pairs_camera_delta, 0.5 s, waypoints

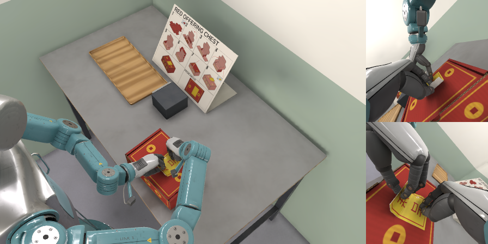R -31 131 1212, -3 52 85, -53 -73 43, 0, tips 14 43 121, 23 50 125, 3 49 124. L -84 166 1172, 36 26 90, -68 73 6, 1, tips 15 -38 124, 21 -54 125, 4 -53 125. Base. Camera 1173, -1 -56 -83

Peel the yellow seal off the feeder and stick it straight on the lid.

R: position x=+9 y=-2 z=+7 rotation rx=-0.2 ry=+0.2 rz=+0.0 grip=+1 thumb thumb_x=+0 thumb_y=-1 thumb_z=+0 index index_x=-1 index_y=+0 index_z=+0 middle middle_x=-1 middle_y=+2 middle_z=+2 | L: position x=+6 y=+2 z=+11 rotation rx=-13.6 ry=-13.7 rz=+9.4 grip=+32 thumb thumb_x=+0 thumb_y=+20 thumb_z=+0 index index_x=+0 index_y=-15 index_z=+0 middle middle_x=+0 middle_y=-15 middle_z=+0 | base forward=+0 left=+0 turn_left=+0.0
